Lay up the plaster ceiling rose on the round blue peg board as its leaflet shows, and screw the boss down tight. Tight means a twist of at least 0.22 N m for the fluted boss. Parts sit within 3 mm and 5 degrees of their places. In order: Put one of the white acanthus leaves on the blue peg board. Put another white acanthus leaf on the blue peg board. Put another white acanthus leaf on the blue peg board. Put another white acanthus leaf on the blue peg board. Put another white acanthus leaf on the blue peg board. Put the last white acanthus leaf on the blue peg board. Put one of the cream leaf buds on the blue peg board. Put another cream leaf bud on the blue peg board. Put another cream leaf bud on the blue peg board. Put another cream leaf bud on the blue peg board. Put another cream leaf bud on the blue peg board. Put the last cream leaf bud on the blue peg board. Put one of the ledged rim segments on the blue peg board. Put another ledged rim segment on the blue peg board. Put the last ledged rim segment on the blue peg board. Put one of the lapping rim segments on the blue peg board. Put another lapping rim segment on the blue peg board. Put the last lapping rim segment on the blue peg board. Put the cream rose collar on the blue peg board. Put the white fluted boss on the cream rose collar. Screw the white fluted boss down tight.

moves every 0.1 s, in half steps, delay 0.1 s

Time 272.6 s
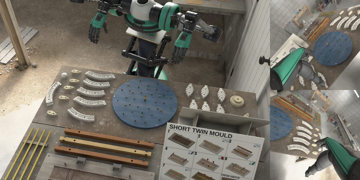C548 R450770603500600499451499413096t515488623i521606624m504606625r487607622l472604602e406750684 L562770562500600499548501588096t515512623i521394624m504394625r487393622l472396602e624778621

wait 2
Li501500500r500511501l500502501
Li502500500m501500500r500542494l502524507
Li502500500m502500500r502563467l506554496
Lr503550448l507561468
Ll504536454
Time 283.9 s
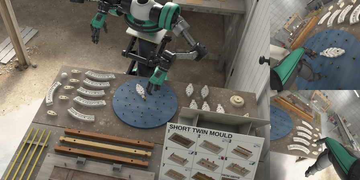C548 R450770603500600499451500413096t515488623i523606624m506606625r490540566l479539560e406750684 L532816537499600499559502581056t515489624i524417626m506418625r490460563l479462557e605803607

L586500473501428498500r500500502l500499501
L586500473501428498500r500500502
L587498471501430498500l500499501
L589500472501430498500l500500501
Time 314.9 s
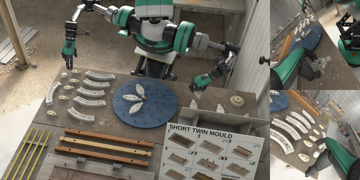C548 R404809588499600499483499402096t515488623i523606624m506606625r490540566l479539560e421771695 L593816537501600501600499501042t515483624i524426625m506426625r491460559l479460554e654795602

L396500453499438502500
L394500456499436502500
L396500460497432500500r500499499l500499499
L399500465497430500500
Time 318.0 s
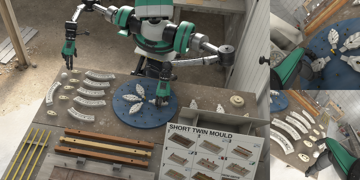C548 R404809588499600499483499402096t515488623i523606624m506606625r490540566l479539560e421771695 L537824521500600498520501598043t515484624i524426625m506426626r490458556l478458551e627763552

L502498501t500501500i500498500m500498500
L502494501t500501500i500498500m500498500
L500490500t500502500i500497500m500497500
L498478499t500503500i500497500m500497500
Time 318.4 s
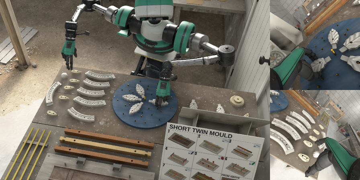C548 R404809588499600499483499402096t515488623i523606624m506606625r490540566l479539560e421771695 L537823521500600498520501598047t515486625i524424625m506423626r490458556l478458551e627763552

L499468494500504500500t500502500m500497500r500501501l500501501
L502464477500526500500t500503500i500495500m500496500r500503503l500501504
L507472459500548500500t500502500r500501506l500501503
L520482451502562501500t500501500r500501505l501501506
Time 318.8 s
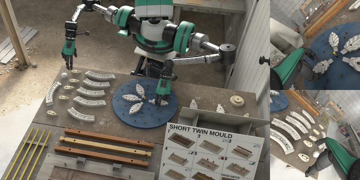C548 R404809588499600499483499402096t515488623i523606624m506606625r490540566l479539560e421771695 L537817518501600498531501595055t515489625i524419626m506419626r490460558l478460554e629762554

L530492455502566501500
L543496464502568501500r500500502l501501504
L556500473499568502500r500500502
L572500485499568502500r500500502
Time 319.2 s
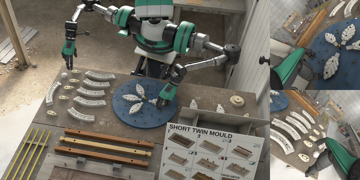C548 R404809588499600499483499402096t515488623i523606624m506606625r490540566l479539560e421771695 L544816510501600500569500572057t515490625i524417625m506418626r490460563l479461559e637768561

L585500494500570500500r500500502
L599498506500568500500
L607498515502566501500
L610500524502562501500
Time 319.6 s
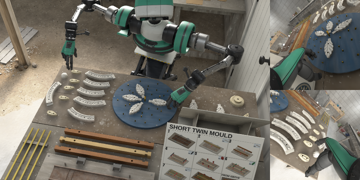C548 R404809588499600499483499402096t515488623i523606624m506606625r490540566l479539560e421771695 L561816509500600499594500533057t515490625i524417625m506418626r490460565l479461559e645775570

L608502528501558498500
L601508527500550497500
L587510525501542498500e511512525
L558516519502526497500
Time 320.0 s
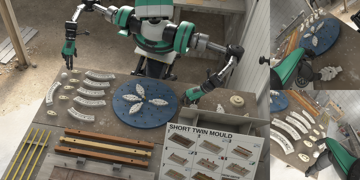C548 R404809588499600499483499402096t515488623i523606624m506606625r490540566l479539560e421771695 L582817514499600498600501496057t515490625i524417625m506418626r490460565l479461559e650783579

L529518511502514497500
L509514504
L504508501
hold
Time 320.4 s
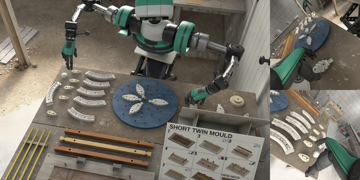C548 R404809588499600499483499402096t515488623i523606624m506606625r490540566l479539560e421770695 L588820516500600499599500487057t515490625i524417625m506418626r490460565l479461559e651784582

hold
hold
L500510500501500498500
L502520501
L502530501501500498500
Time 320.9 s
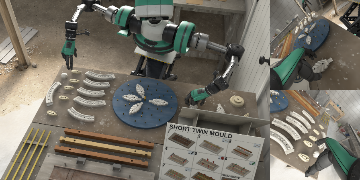C548 R404809588499600499483499402096t515488623i523606624m506606625r490540566l479539560e421770695 L588822516501600500599499487057t515490625i524417625m506418626r490460565l479461559e651784581

L502532501t500497500i500503500m500503500
L500528500t500495500i500505500m500505500
L500520500i500505500m500505500
L500510500t500496500i500505500m500506500
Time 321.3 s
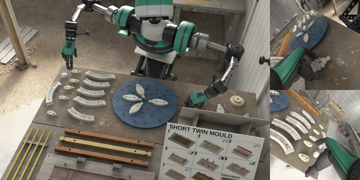C548 R404809588499600499483499402096t515488623i523606624m506606625r490540566l479539560e421770695 L589827516501600500599499487050t515486625i524421625m506421626r490460565l479461559e651784582

Lt500496500i500505500m500501500
Lt500496500i500505500
Lt500499500i500501500m500502500
Lt501493499i499504499m500505499r500500499l500500499
L500490500t501486498i499507499m500508498r500500497l500500497
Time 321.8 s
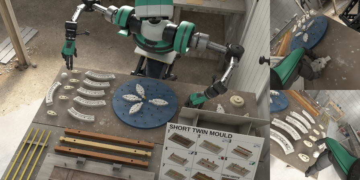C548 R404809588499600499483499402096t515488623i523606624m506606625r490540566l479539560e421770695 L588828516501600500599499487044t515484625i524425626m506424626r490460565l479461559e651784582

L497470500t501482496i499509498m500509497
L481450496498496499500t501483497r500500497l501500497
L453440494498492499500t501482497i499510499m500510498r500500497l501499498
L423448487500486500500l501499498
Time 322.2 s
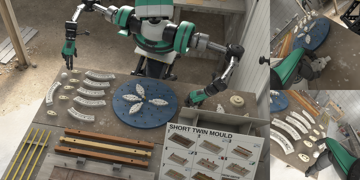C548 R404809588499600499483499402096t515488623i523606624m506606625r490540566l479539560e421770695 L585820515502600499599498490042t515483624i524426625m506425625r490460561l479461556e650783580

L401468484502480501500r500500497l500500498
L391486481500476500500
L386496480499476502500i499509498r500499497l500500498
L386498480499476502500
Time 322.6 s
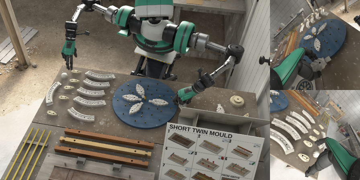C548 R404809588499600499482499402096t515488623i523606624m506606625r490540566l479539560e421770695 L566816512502600500600498502042t515483624i524426626m506426626r491460559l479461554e646777572

L385500482499476502500e455460439
L385500482499476502500r499499499l500499499e448466438
L386502480498476503500e439462442
L392500480496478502500e433456445
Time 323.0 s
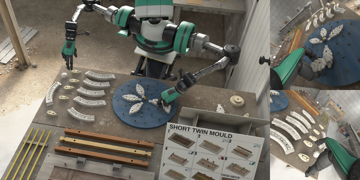C548 R404809588499600499483499402096t515488623i523606624m506606625r490540566l479539560e421771695 L543816509501600501598499518042t515483624i524426626m506426626r490459557l479460552e637768560

L402500482497480500500r500498499l500499499e434464451
L423504487499484502500e445476463
L454510492499490502500
L481514496
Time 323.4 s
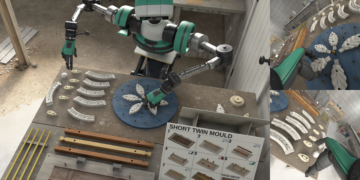C548 R404809588499600499482499402096t515488623i523606624m506606625r490540566l479539560e421770695 L525816506501600500595499530042t515483624i524426626m506426626r490457556l478458551e624761550

L492506497
L498502499499498502500
hold
hold
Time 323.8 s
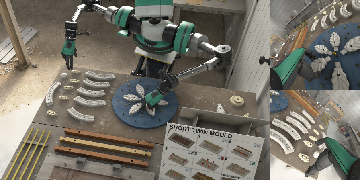C548 R404809588499600499483499402096t515488623i523606624m506606625r490540566l479539560e421771695 L523818506500600500595500532042t515483624i524426626m506426626r490457556l478458551e622760549

hold
L500508503499500502500
L499516504
L499520502499498502500
L500518497
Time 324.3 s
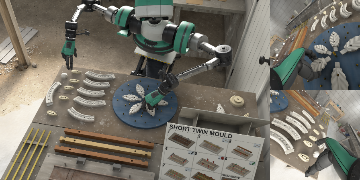C548 R404809588499600499483499402096t515488623i523606624m506606625r490540566l479539560e421771695 L523819506499600499595501532042t515483624i524426626m506426626r490457556l478458551e622761549

L501520498t502481496
L500518500
L502512501
hold
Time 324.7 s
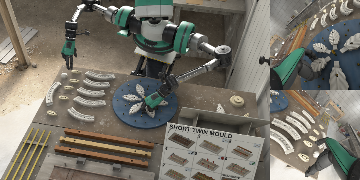C548 R404809588499600499483499402096t515488623i523606624m506606625r490540566l479539560e421771695 L523824506499600499594501533042t515483624i524426626m506426626r490457556l478458551e622762549

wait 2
L500500500t501491499i499505499m500505499
Lt501500500i500500501m500501500
Lt500501500i500499500m500499500
L500498500t500501500i500498500m500498500
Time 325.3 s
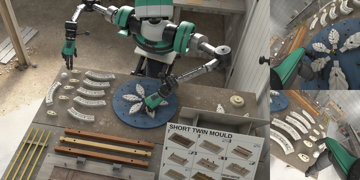C548 R404809588499600499483499402096t515488623i523606624m506606625r490540566l479539560e421771695 L523824506499600499594501533043t515484624i524425626m506425626r490457556l478458551e622762549

L500494500t500501500m500498500
L500488500t500502500i500497500m500497500
L502476501t500503500i500496500m500496500r500501504l500501503
L509468501500502500500t500502500
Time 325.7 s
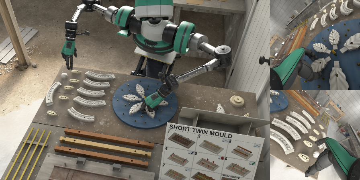C548 R404809588499600499483499402096t515488623i523606624m506606625r490540566l479539560e421771695 L523822506499600499594501533049t515486624i524422626m506422626r490457556l478458551e622761549

L540466502500506500500t500503500i500495499m500496499
L576472503500510500500t500502500r500503504l501502503
L604484505502514501500r500502504l501502503
L613494507503514500500l501501503
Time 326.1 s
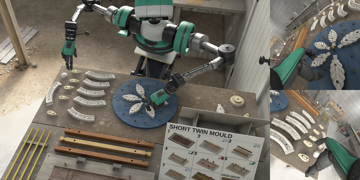C548 R404809588499600499483499402096t515488623i523606624m506606625r490540566l479539560e421771695 L533816506499600499596501528057t515489624i524417625m506417625r490460562l478461555e628763553

L616500506501516498500r500500502
L616500506501516498500r500500502l500500502
L617500505501514498500r500500502
L617500505501514498500l500500502
